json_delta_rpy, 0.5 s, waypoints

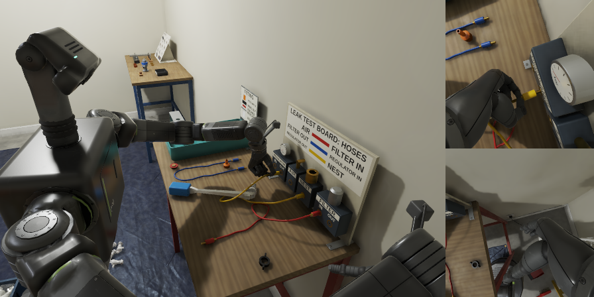R 571 -305 1053, -30 62 -72, 74 -32 -59, 96, tips 15 -12 123, 21 106 124, 4 106 125, -13 107 122, -28 104 102. L 599 236 913, 43 -51 -74, 23 -73 64, 0, tips 18 -39 106, 20 -49 107, 7 -45 63, -10 -43 56, -22 -42 51. Base. Camera 258 -570 1549, 15 85 -51, 98 -18 0

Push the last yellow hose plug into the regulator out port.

{"right": {"position": {"x": -0.2, "y": 0.2, "z": 0.2}, "thumb": {"thumb_x": 0.0, "thumb_y": 0.1, "thumb_z": 0.0}}, "left": {"position": {"x": 2.3, "y": 3.0, "z": -5.4}, "rotation": {"roll": 1.1, "pitch": -6.8, "yaw": -2.7}, "thumb": {"thumb_x": 0.9, "thumb_y": -12.0, "thumb_z": -7.0}, "index": {"index_x": 3.0, "index_y": 11.0, "index_z": -7.0}, "middle": {"middle_x": 0.0, "middle_y": 0.0, "middle_z": 0.2}, "ring": {"ring_x": -0.1, "ring_y": -0.1, "ring_z": 0.1}, "little": {"little_x": 0.5, "little_y": 0.3, "little_z": 0.2}}}
